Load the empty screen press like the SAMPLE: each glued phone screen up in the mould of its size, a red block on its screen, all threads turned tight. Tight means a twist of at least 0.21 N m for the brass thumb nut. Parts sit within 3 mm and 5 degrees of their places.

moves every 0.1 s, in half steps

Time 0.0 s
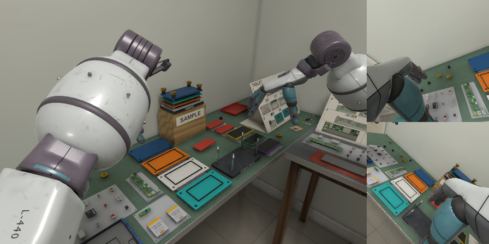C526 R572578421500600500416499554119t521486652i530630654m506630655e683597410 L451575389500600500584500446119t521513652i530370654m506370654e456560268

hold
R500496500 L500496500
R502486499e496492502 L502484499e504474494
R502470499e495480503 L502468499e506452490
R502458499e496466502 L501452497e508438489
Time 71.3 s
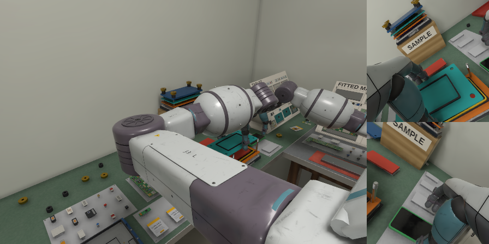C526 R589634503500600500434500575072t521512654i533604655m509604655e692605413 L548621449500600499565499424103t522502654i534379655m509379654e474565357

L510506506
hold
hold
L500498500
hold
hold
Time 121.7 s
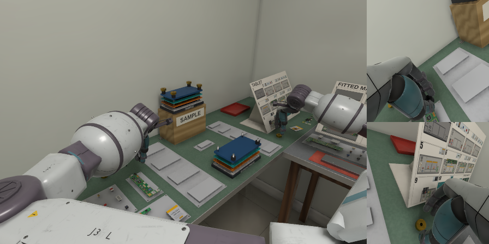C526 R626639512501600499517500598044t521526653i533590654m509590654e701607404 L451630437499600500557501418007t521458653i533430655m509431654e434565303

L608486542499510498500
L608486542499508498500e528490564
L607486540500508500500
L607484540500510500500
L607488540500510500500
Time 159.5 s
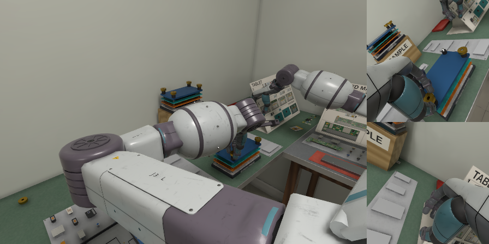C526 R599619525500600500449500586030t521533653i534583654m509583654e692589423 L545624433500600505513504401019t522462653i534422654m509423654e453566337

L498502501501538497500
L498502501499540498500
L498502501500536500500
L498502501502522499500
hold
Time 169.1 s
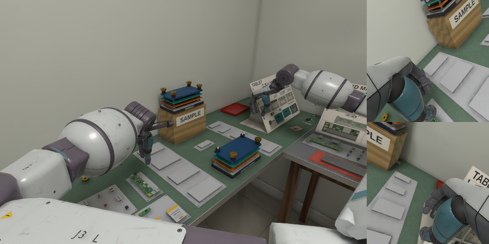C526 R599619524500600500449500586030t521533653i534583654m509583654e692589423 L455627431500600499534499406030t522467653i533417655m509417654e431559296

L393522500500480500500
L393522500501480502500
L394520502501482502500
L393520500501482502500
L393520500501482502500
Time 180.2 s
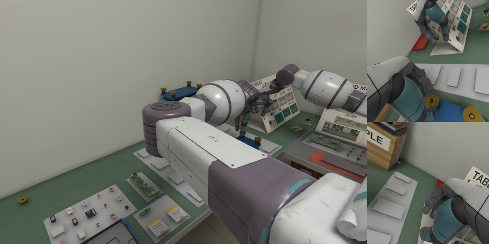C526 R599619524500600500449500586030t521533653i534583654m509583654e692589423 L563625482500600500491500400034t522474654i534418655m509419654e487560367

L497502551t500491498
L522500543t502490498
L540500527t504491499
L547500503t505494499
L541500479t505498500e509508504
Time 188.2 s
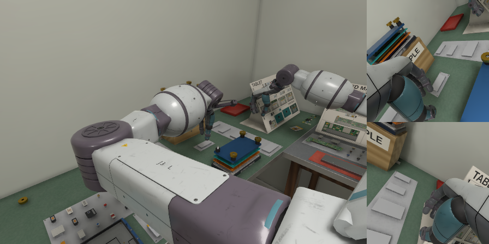C526 R599619525500600500449500586030t521533653i534583654m509583654e692589423 L518621465500600500512500401030t521468653i533417655m509417655e456562341

L391512466498488501500
L393510465498486501500
L394512464500486500500
L393514465500486500500
L393512465500484500500
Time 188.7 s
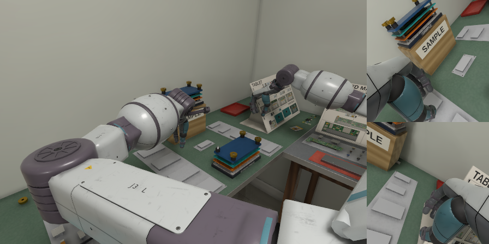C526 R599619525500600500449500586030t521533653i534583654m509583654e692589423 L492624456500600500523500403030t521468653i533417655m509417655e444563325

L394512464500484500500
L396512463498484501500
L393512462498484501500
L393512462500484500500
L393514460500484500500
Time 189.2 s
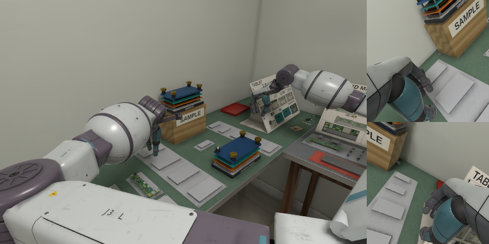C526 R599619525500600500449500586030t521533653i534583654m509583654e692589423 L461628445500600500538500408030t521468653i533417655m509417655e436564310

L395512461500484500500
L395510461500484500500
L395510461500484500500
L393512460501484502500
L395512461501484502500
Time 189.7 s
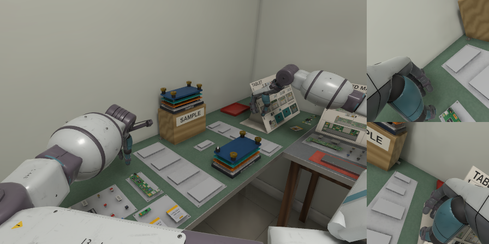C526 R599619525500600500449500586030t521533653i534583654m509583654e692589423 L433631435500600500551500414030t521468653i533417655m509417655e432565297

L395510461498484501500
L394508459498484501500
L394508459500484500500
L394510459500484500500
L395508461501484502500
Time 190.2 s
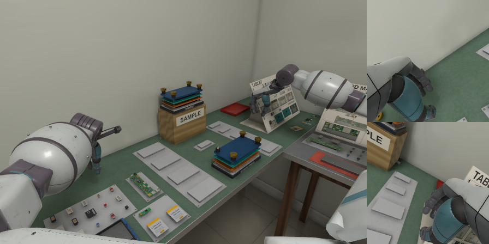C526 R599619524500600500449500586030t521533653i534583654m509583654e692589423 L405633424501600500563499422030t521468653i533417655m509417655e430565289

L393506462501486502500e495494482
L393506462501486502500
L393504462501486502500
L395510461500486500500
L393508462500486500500e500494504
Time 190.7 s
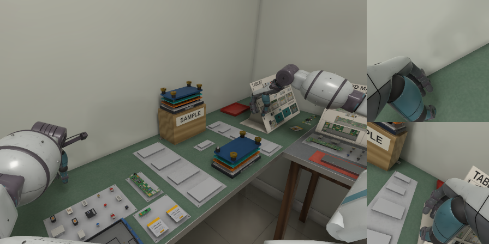C526 R599619524500600500449500586030t521533653i534583654m509583654e692589423 L377635414500600500573500431030t521468653i533417655m509417655e429565286

L393510462501486502500e500492509
L394512464501486502500
L402518466499488503500
L416520471499488503500
L435522477501490502500
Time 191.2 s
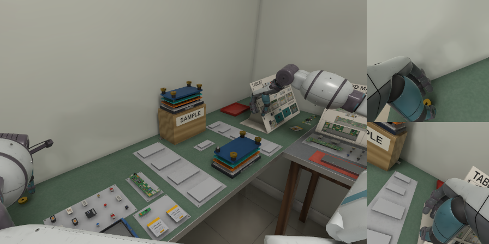C526 R599619525500600500449500586030t521533653i534583654m509583654e692589423 L350638404501600500580499440030t521468653i533417655m509417655e430565292

L459520485501494502500
L479512493499496503500
hold
hold
hold
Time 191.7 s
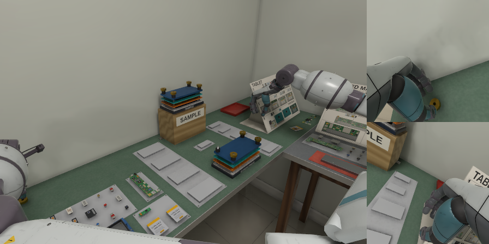C526 R599619525500600500449500586030t521533653i534583654m509583654e692589423 L344641402500600500582500443030t521468653i533417655m509417655e431567295

hold
hold
hold
L501502502
hold
hold
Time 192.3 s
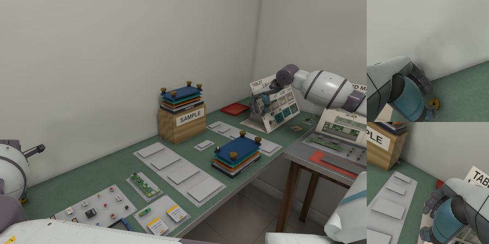C526 R599619525500600500449500586030t521533653i534583654m509583654e692589423 L344642403499600500582500443030t521468653i533417655m509417655e431567295

hold
L500502500t500502500i500498500m500498500
L499506498t500505500i500494500m500494500
L499510498502500499500t500506500i500493500m500493500
L501512497
L501512497
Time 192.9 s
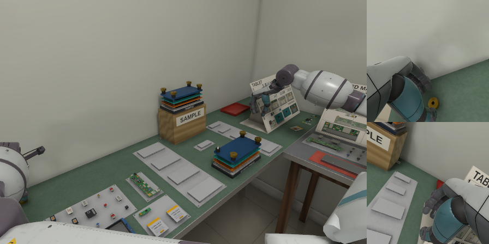C526 R599619525500600500449500586030t521533653i534583654m509583654e692589423 L344644402500600500582500443043t521473653i533410655m509410655e431568294

L501510497
L500510500
L500512500
L500516500
L499518498
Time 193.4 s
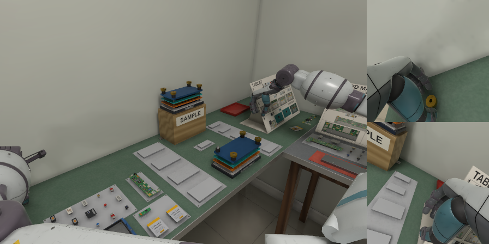C526 R599619525500600500449500586030t521533653i534583654m509583654e692589423 L345647402500600500582500443044t521474653i533410655m509410655e432570295

L499520498
L500518500
L500512500
hold
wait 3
Lt500497501i500504500m500504500
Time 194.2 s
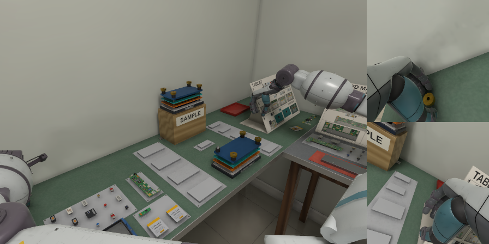C526 R599619524500600500449500586030t521533653i534583654m509583654e692589423 L344650402500600500582500443044t521474653i533410655m509410655e432571296

Lt500493501i500507500m500507500
L500500500499498498500t500490500i500510500m500510500
L500502500t500488500i500511500m500511500
L500502500500500500500t500497499i500502499m500501499
L500502500t501491497i500504498m500503498
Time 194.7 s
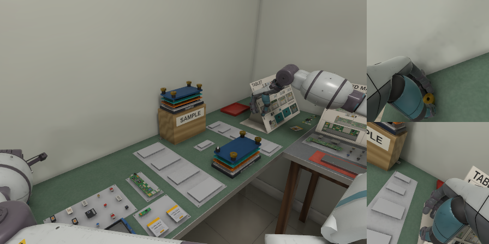C526 R599619525500600500449500586030t521533653i534583654m509583654e692589423 L345650402501600500583499444023t521465654i534421655m509421655e432571296

Lt502484495i499506498m500505497
Lt501483495i499508498m500508497
Lt501486496
Li499508498
hold
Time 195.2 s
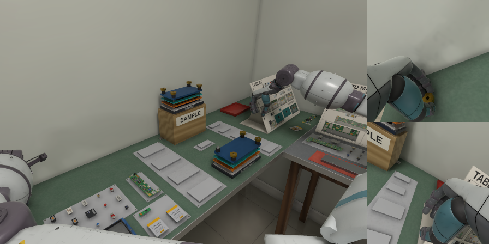C526 R599619525500600500449500586030t521533653i534583654m509583654e692589423 L345650402500600500582500443019t522461652i534422654m509421653e432571296

L500496500
L500486500
L500476500
L508468503
L521466505500502500500
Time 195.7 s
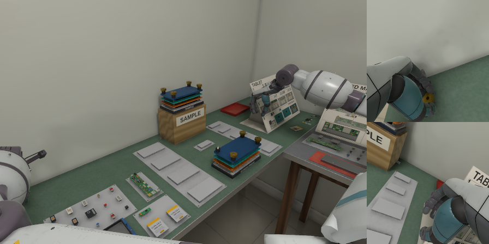C526 R599619525500600500449500586030t521533653i534583654m509583654e692589423 L345646402500600500582500443019t522461652i534422654m509421653e432569294

L546466511500504500500
L571472516500506500500
L591474521500506500500
L605476526
L610476527499504498500
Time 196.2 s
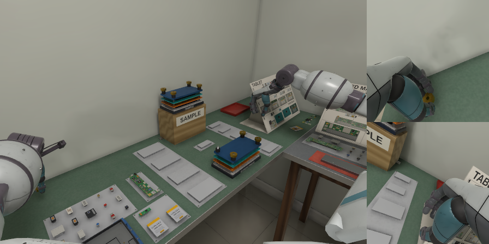C526 R599619524500600500449500586030t521533653i534583654m509583654e692589423 L364638407499600500580501440019t522461652i534422654m509421653e429565285

L610480527499506498500
L610482527499506498500
L610484527499506498500
L609484525499506498500
L609484525e500488509
